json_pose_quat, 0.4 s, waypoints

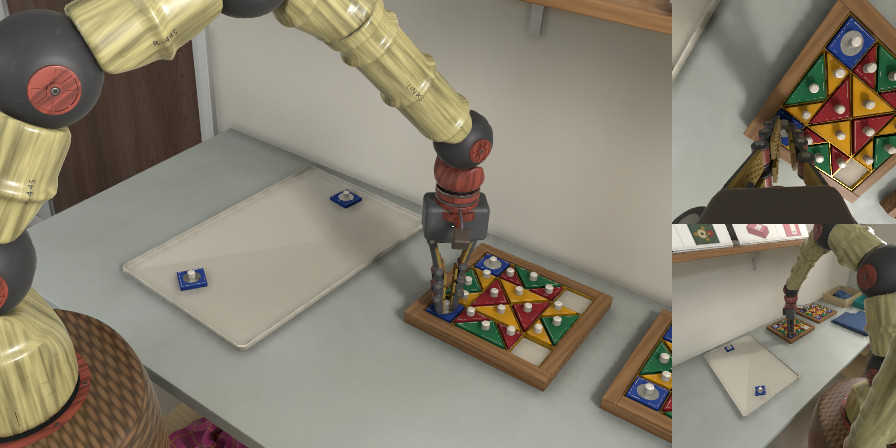R 664 -99 49, 0 0 -100, 80 -60 0, 10. Base. Camera -62 -757 832, 51 66 -56, 80 -61 1
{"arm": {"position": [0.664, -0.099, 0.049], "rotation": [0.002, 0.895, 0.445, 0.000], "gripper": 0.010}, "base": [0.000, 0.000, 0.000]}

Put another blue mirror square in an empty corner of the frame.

{"arm": {"rotation": [0.001, 0.895, 0.445, 0.000], "gripper": 0.023}}
